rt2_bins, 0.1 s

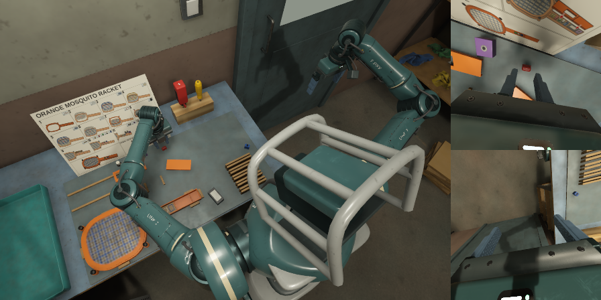R 382 -399 325, 0 0 -100, 0 100 0, 110. L 583 195 63, -1 0 -100, 9 -100 0, 35. Base. Camera 28 225 989, 38 -25 -89, -48 -88 3

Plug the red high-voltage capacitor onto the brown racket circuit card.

0 128 128 128 128 128 128 0 128 128 128 128 128 128 175 128 128 128
